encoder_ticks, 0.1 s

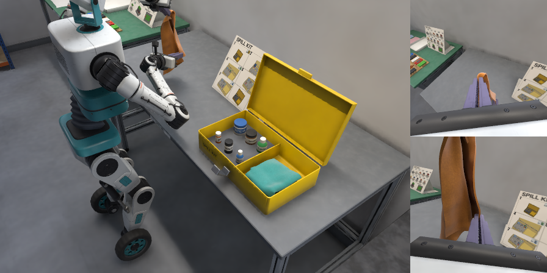R joints 40 16 -71 120 -18 -71 59, 502 86 198, 87 43 -24, 44 -90 1, 3. L joints 146 15 -113 106 97 -95 115, 479 144 401, 59 46 -66, 62 -79 0, 4. Torso joints 362. Base. Camera -256 -1285 994, 42 63 -65, 83 -56 -1
2508,2225,1235,3417,1849,1244,2717,3,3704,2215,759,3256,3152,965,3356,4,362,0,0,2048

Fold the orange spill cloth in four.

2534,2300,1258,3465,1963,1304,2683,2,3718,2277,783,3333,3126,1001,3303,0,362,0,0,2048
